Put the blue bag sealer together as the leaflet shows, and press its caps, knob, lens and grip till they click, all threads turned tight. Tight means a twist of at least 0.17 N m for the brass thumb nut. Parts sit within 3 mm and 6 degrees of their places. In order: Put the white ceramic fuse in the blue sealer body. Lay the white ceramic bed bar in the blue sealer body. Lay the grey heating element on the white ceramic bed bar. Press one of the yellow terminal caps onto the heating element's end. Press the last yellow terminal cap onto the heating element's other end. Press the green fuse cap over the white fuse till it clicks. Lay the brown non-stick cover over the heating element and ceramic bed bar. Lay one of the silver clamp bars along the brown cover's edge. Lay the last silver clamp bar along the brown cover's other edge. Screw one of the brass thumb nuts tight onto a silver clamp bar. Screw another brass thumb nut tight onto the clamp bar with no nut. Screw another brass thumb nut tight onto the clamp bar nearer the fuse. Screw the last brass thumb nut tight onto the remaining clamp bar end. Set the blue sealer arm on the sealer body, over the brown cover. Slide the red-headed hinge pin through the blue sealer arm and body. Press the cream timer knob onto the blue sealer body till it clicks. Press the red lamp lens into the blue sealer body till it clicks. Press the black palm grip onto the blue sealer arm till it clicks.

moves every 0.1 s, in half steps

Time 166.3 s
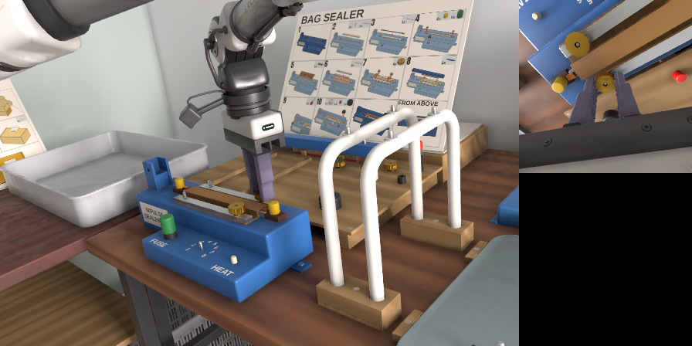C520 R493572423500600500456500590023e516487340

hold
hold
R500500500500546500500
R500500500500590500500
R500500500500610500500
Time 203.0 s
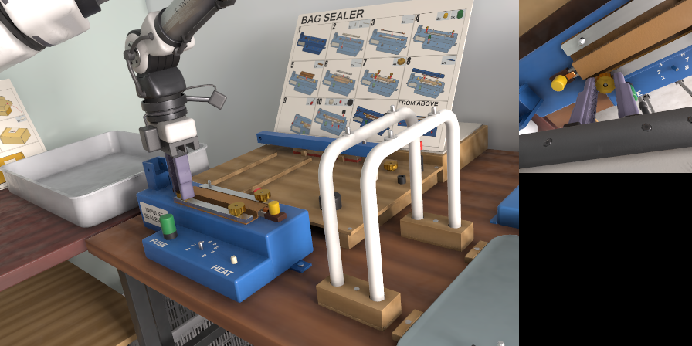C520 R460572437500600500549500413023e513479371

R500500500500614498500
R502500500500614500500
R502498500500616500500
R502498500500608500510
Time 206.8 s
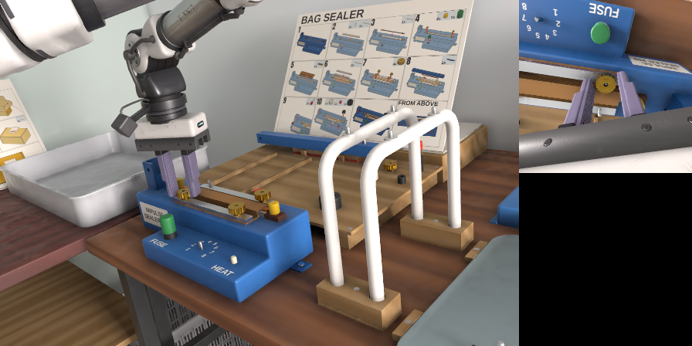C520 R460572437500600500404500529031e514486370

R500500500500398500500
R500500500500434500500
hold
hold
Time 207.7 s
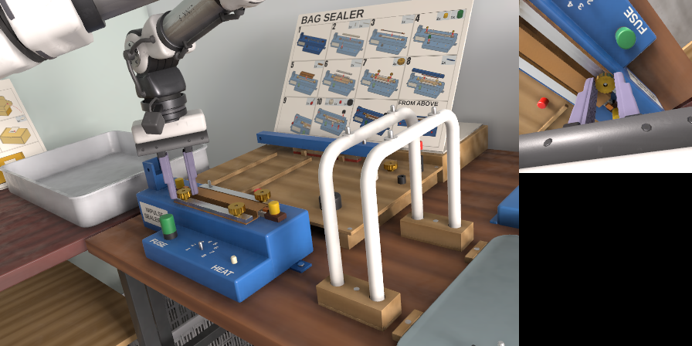C520 R460572437500600500402500481023e515486370

hold
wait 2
R500500500500546500500
R500500500500592500500
R500500500500612500500
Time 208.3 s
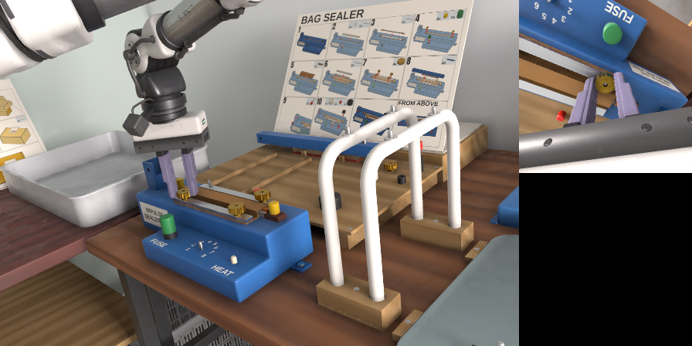C520 R460572437500600500401500513023e514486370

R500500500500612500500
R500500500498612500500
R500500500498612500500
R500500500500614500500
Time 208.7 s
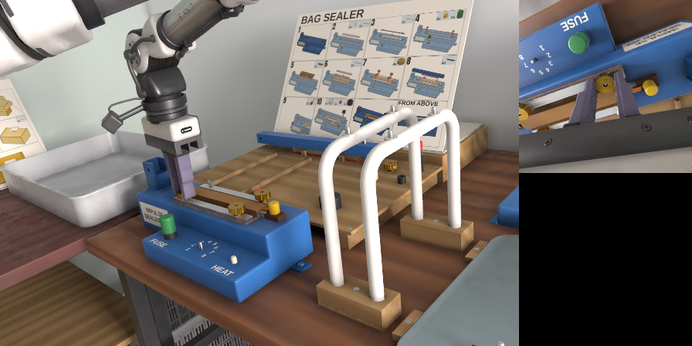C520 R460572437500600500450500586023e514485370

R500500500500614498500
R500500500500614498500
R500500500500612500500
R500500500500612500500
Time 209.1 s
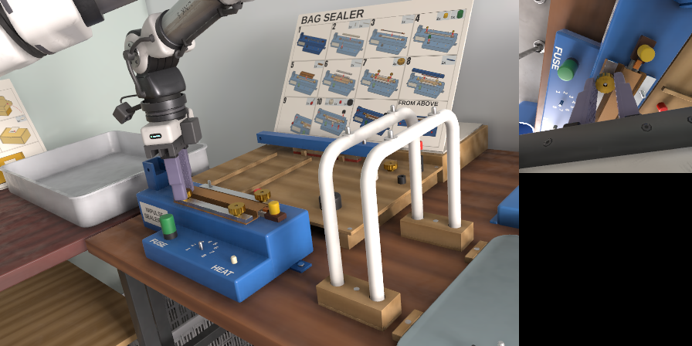C520 R460572436500600500529500596023e514483370

R500500500500614500500
R500500500500614500500
R500500502500612500500e500498500
R500500502500612500500
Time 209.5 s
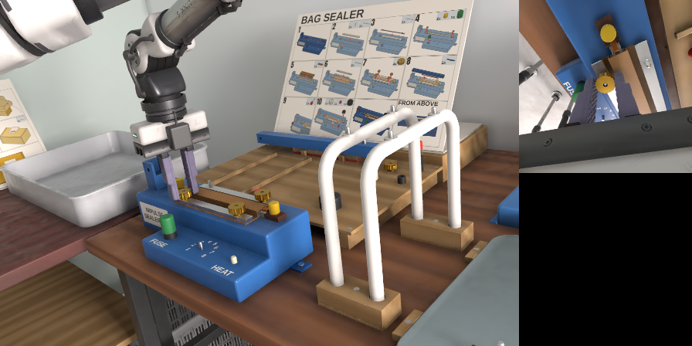C520 R460572436500600500590500544023e513482370

R500500502500614500500
R500500502500614500500
R500500502500614500500
R502500502500614500500
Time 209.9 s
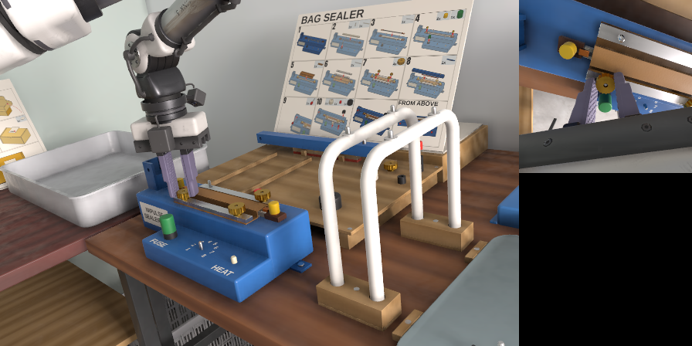C520 R460572437500600500593500464023e513481371

R502500500500614500500
R500498498500614500500
R500498498500614500500
R500498500500616500500
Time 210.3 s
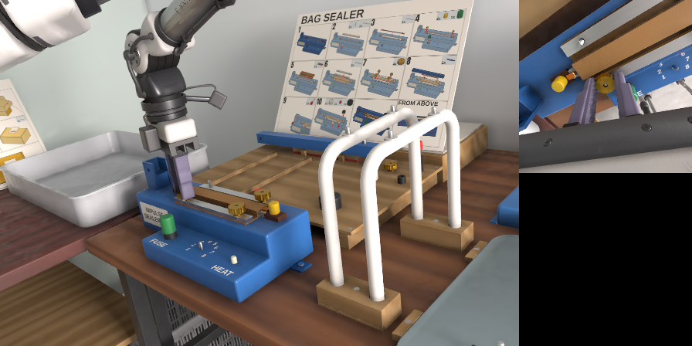C520 R460572437500600500538500408023e513479371

R500500500498608500500
R500500500498568500500
R500500500500528500500
hold
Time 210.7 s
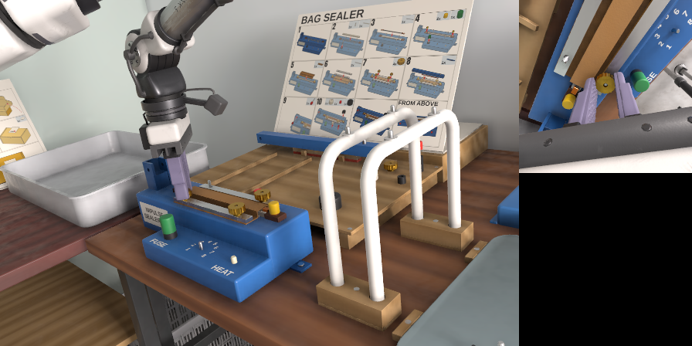C520 R460572437500600500499500400023e512478372

hold
R500500500500502500510
R500500500500502500509
hold
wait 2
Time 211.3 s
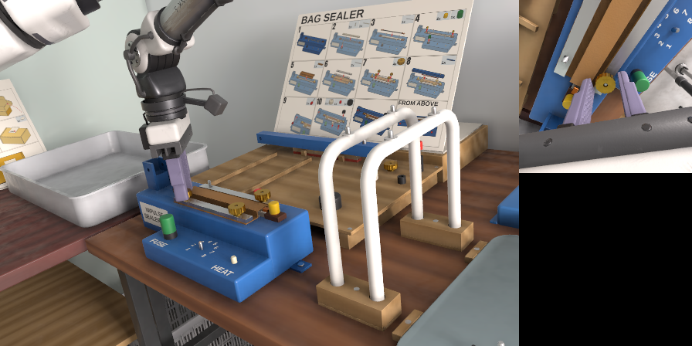C520 R460572437500600500498500400032e512478372

hold
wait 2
R502484502500498500500
R510470503500492500500
R542470511500468500500
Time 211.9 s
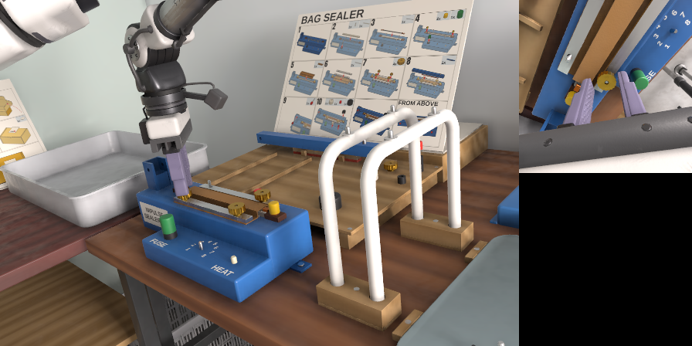C520 R461569437500600500500500400032e512476370

R575480522500444500514
R596490529500428500500
R602494529500422500500e513530472
R602498529500422500500
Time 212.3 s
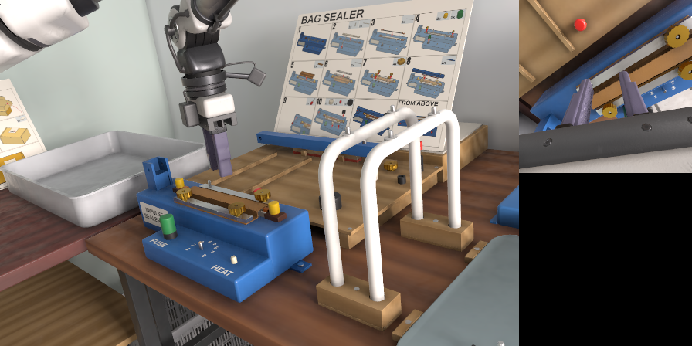C520 R476566441500600500539500408035e514480364

R602500529502422500500
R602500529502420500500
R602500529502420498500
R602500529500422498500
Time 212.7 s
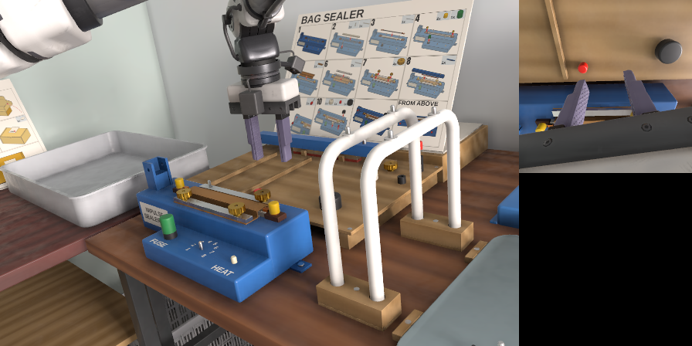C520 R500566448499600500587501450046e516486362

R602500531500422498500
R602500531500420500500
R602500531502420500500
R604502529502420498500
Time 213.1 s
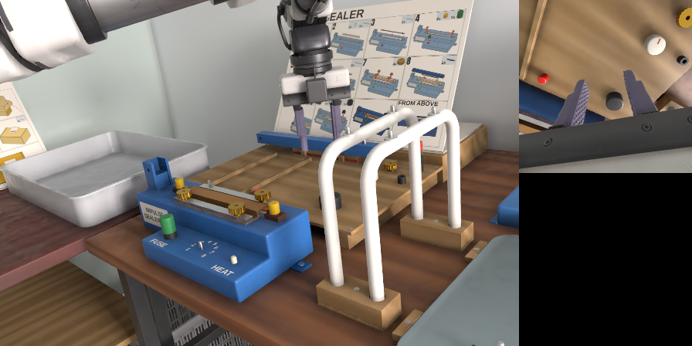C520 R522566454498600500600502505046e516491366

R602506529502420498500
R602512529500422498500
R596522529500426498500
R579532523500440498500
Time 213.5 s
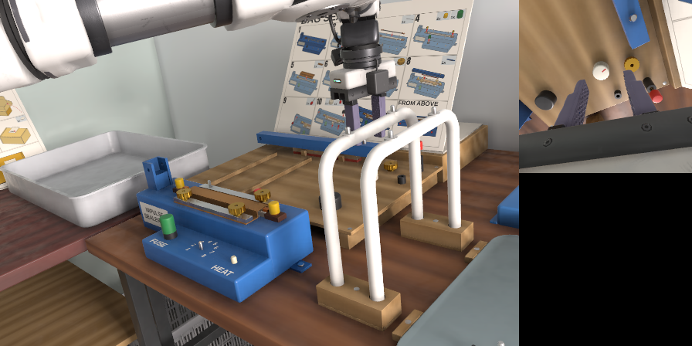C520 R543568460498600500582501557046e515498376

R556540518502456498500
R531536511502476498500
R513526505500490498500
R502512502
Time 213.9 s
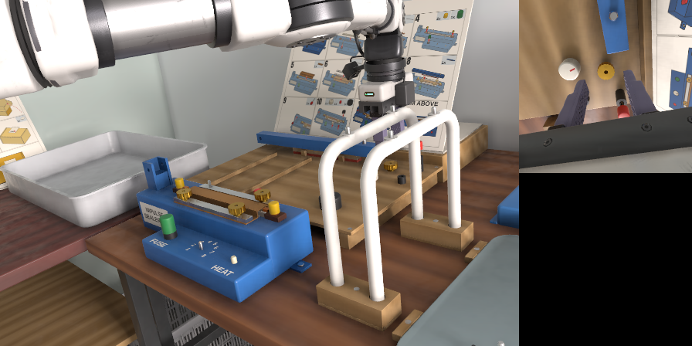C520 R551575462499600500569501572046e513504382

hold
hold
hold
R498510500
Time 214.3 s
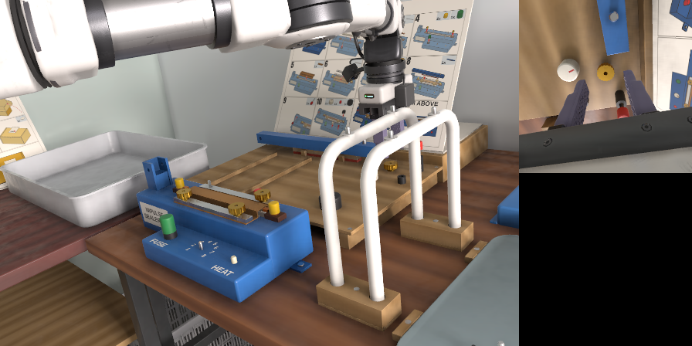C520 R551576463499600500569501573046e513504382

R498518500500502500500
R500528502
R500530502
R500526500
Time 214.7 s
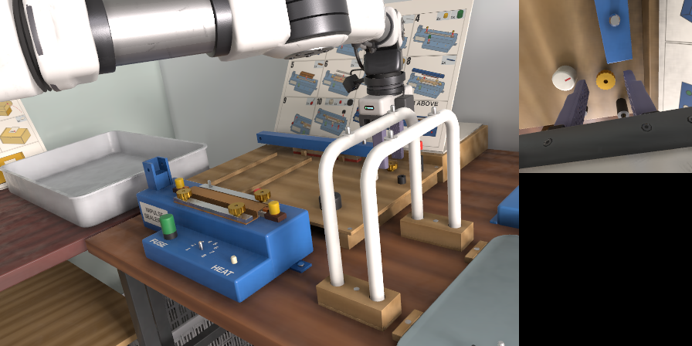C520 R550582463499600500569501572046e512507383

R500516498
hold
R500502500
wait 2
R500500500500500500460
R500500500500500500460
R500500500500500500460
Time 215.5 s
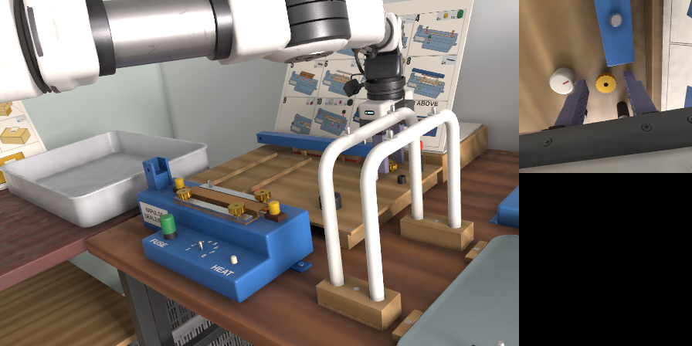C520 R550583463499600500569501572046e512508383

hold
hold
R500500500500500500464
hold
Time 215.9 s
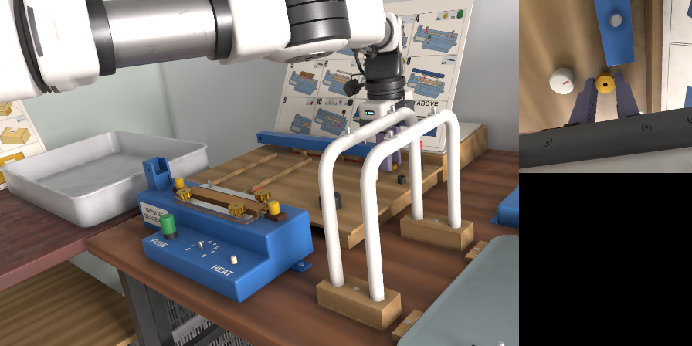C520 R550583463499600500569501572023e512508383

hold
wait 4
R500484500
R496462498500498500500
R481436496500484500500
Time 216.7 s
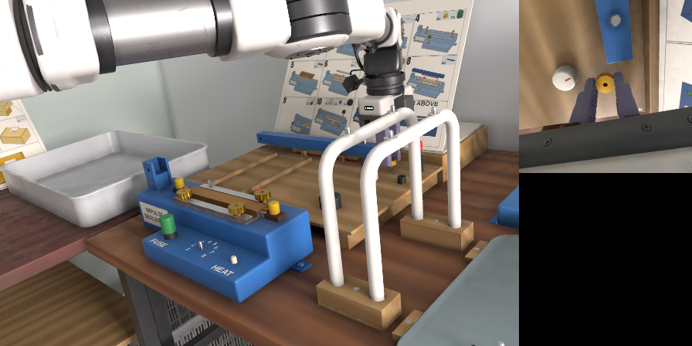C520 R550580463499600500569501573023e513506382

R459422493500466500500
R432430488500444502500
R415450481500428502500
R407472480500420502500
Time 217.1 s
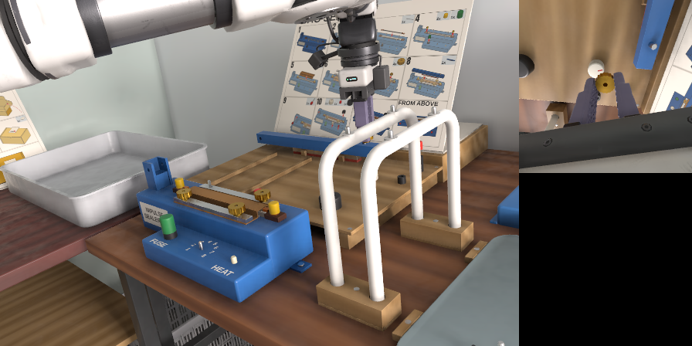C520 R538566460500600500538500593023e515497373

R405484482500418502500
R403494483498418502500
R405498482498418500500
R405500480500418500500
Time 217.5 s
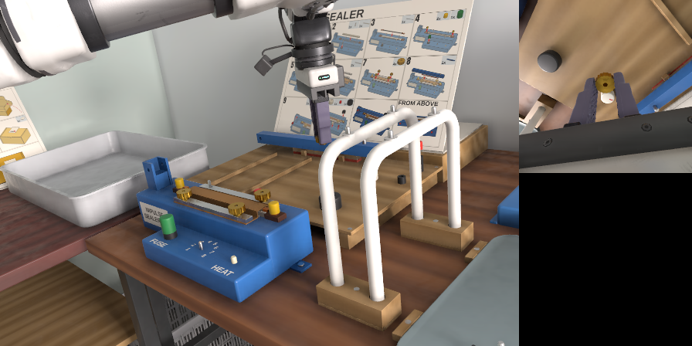C520 R518563456500600500480500598023e516494366

R405502480500420502500
R405502480498420502500
R403502483498418500500
R405500482500418500500
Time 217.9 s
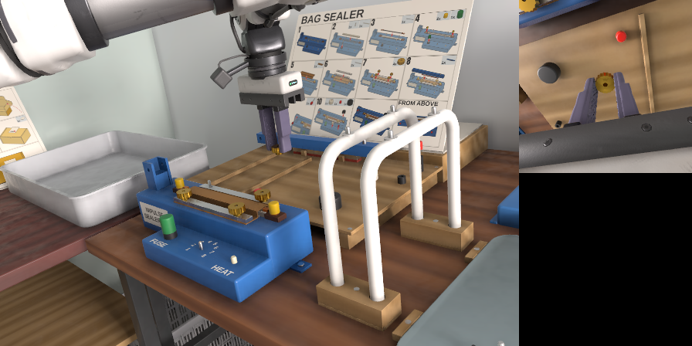C520 R499564452500600500428500570023e517493364

R405500482500420502500
R407502482498422502500
R409504482498424500500
R422506483500432500500
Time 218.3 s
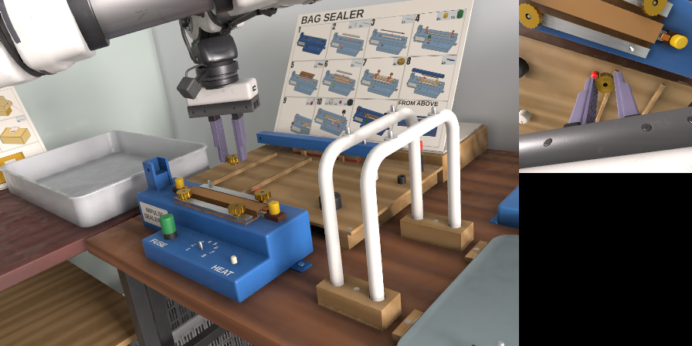C520 R479564448500600500402500519023e516493367

R436510485500444502500
R459514493500466502500
R479516496500484500500
R494512499
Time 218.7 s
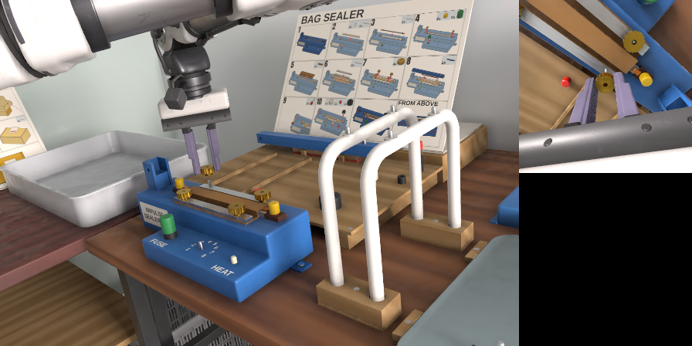C520 R470567446500600500400500491023e516495370

hold
R502500500
hold
hold
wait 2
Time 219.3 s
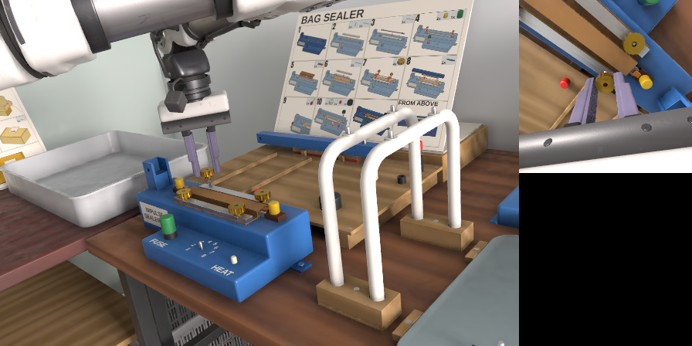C520 R470567446500600500400500491023e516495370

Re496468502
Re491442507
Re485432512
Re487450510
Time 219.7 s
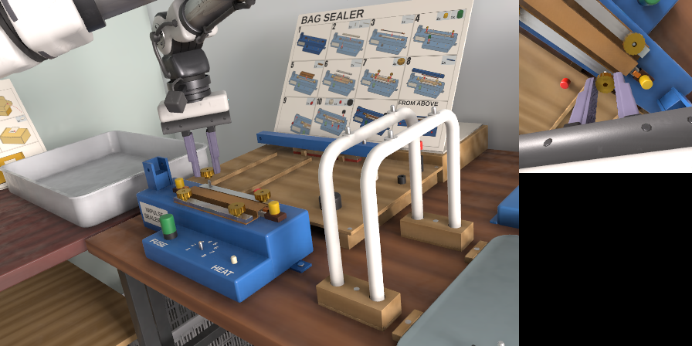C520 R470567446500600500400500491023e514486371

hold
hold
hold
R500506500
R500512500
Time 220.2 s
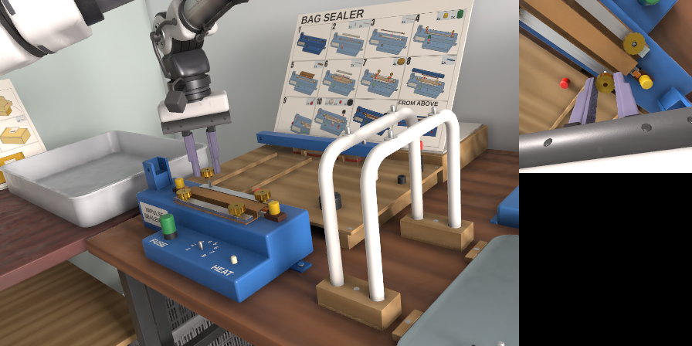C520 R470568446500600500400500491023e513483372

R500514500
R500514500
R500512500
R500510500
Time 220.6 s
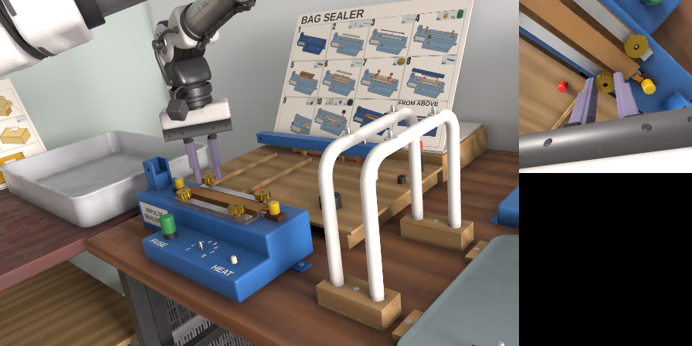C520 R470571446500600500400500491023e514485372

R500506500
hold
hold
R500502500500544500500
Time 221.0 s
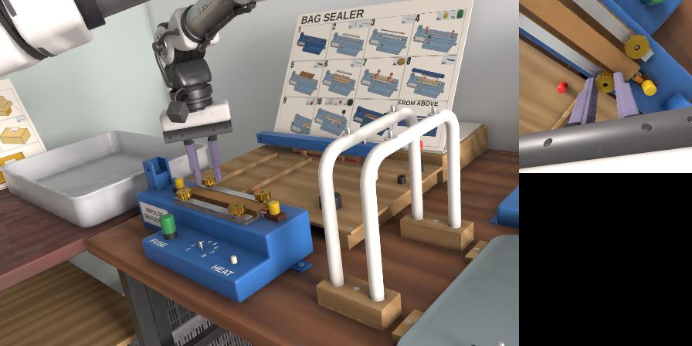C520 R470571446500600500400500491023e514485372

R500502500500588500500
R500502500500608500500
R500502500500610500500
R500502500500610500500
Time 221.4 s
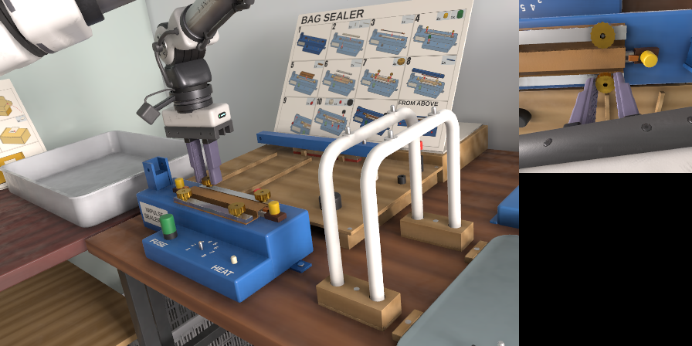C520 R470571446500600500424500565023e513483373

R500502500500610500500e494484505
R500502500500610500500
R500502500500610500500
R500502500500608500500
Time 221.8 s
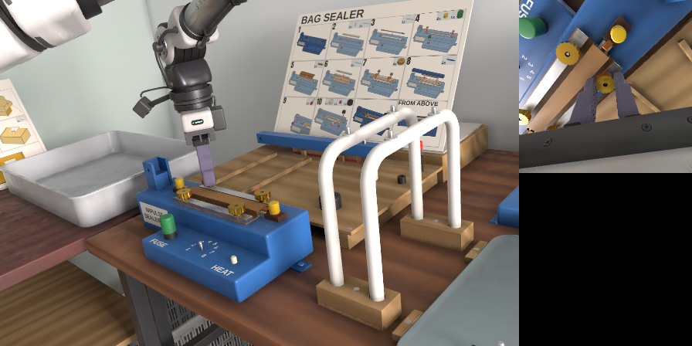C520 R470571446500600500494500600023e512480373

R500502500500610500500
R500502500500610500500
R500502500500610500500
R500502502500610500500e500500502
